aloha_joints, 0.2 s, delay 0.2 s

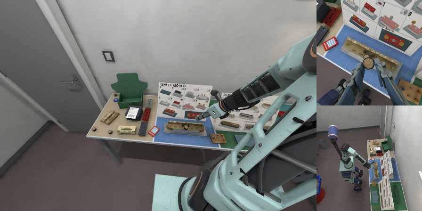R joints 34 11 7 130 41 37 -102, 430 -77 228, 32 30 -90, 67 -74 0, 28. Torso joints 409. Base. Head 6 46. Camera 0 144 747, 69 7 -72, 10 -100 0
[0.590, 0.195, 0.120, 2.270, 0.713, 0.641, -1.786, 0.20, 0.409, 0.000, 0.000, 0.000, 0.100, 0.800]

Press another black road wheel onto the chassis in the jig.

[0.591, 0.196, 0.120, 2.268, 0.713, 0.643, -1.788, 0.00, 0.409, -0.006, 0.020, 0.000, 0.099, 0.800]
